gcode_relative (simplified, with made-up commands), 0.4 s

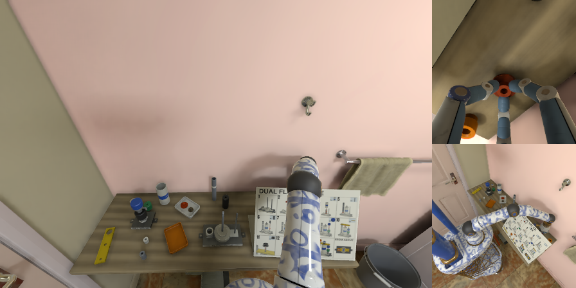R 606 -295 21, 0 -1 -100, 98 18 0, 18, tips 0 -17 147, 15 9 146, -15 8 146. Base. Camera 29 149 775, 83 -1 -55, -2 -100 0

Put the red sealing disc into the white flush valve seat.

G91 G1 X-8.5 Y19.5 Z22.3 A0.0 B0.0 C0.0 S1.7
M100 (thumb) 0.0 5.6 -3.1
M100 (index) -5.5 -3.5 -3.2
M100 (middle) 5.2 -3.4 -4.3
